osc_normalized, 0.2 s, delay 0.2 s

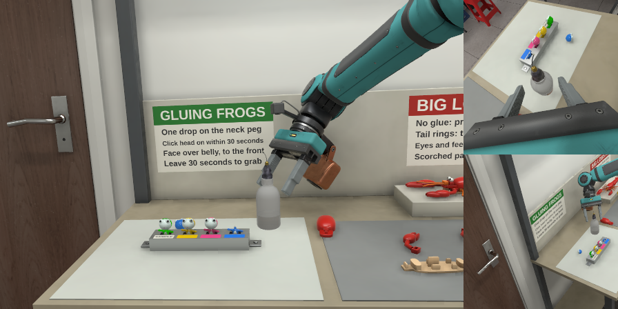R 566 170 890, -24 63 -74, 94 35 0, 68. Camera -199 451 1122, 95 -24 -20, -25 -97 -5

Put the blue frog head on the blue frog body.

[-0.011, 0.009, 0.225, -0.261, -0.148, 0.209, 0.29]
